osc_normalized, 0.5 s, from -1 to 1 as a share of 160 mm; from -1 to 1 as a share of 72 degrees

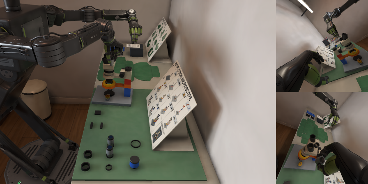R 453 83 291, 0 -1 -100, 21 98 -1, 21, tips 15 30 124, 24 66 125, 6 65 125, -10 42 56, -22 42 51. L 505 434 275, 19 -47 -86, -32 80 -51, 51, tips 15 -14 124, 24 -80 125, 6 -80 125, -10 -41 66, -21 -39 59. Base. Camera 735 -935 778, -11 83 -54, 98 17 6

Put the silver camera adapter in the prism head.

[-0.112, 0.443, 0.053, 0.001, -0.002, 0.042, 0.88, 0.000, 0.000, 0.000, 0.000, 0.000, 0.000, 0.000, 0.000, 0.000, 0.000, 0.000, 0.000, 0.000, 0.000, 0.000, -0.001, 0.004, -0.001, 0.000, 0.000, 0.000, -0.06, 0.000, 0.000, 0.000, 0.000, 0.000, 0.000, 0.000, 0.000, 0.000, 0.000, 0.000, 0.000, 0.000, 0.000, 0.000, 0.000, 0.000, 0.000]
